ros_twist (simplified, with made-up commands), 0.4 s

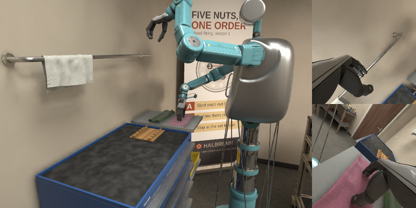R 452 -46 979, 0 0 -100, -6 100 0, 70, tips 15 4 124, 21 89 125, 4 90 125. L 493 275 1513, 31 0 -95, -95 2 -31, 36, tips 15 -21 124, 21 -72 125, 4 -73 125. Base. Camera -36 1286 1439, 45 -86 -24, -89 -46 -1

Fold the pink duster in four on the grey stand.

right_twist: {linear: {x: 0.000, y: 0.000, z: -0.016}, angular: {x: 0.00, y: 0.00, z: 0.00}}
right_gripper: {position: 0.070}
right_thumb: {thumb_x: 0.000, thumb_y: 0.000, thumb_z: 0.000}
right_index: {index_x: 0.000, index_y: 0.000, index_z: 0.000}
right_middle: {middle_x: 0.000, middle_y: 0.000, middle_z: 0.000}
left_twist: {linear: {x: 0.000, y: 0.000, z: 0.000}, angular: {x: 0.00, y: 0.00, z: 0.00}}
left_gripper: {position: 0.036}
left_thumb: {thumb_x: 0.000, thumb_y: 0.000, thumb_z: 0.000}
left_index: {index_x: 0.000, index_y: 0.000, index_z: 0.000}
left_middle: {middle_x: 0.000, middle_y: 0.000, middle_z: 0.000}
cmd_vel: {linear: {x: 0.000, y: 0.000}, angular: {z: 0.000}}
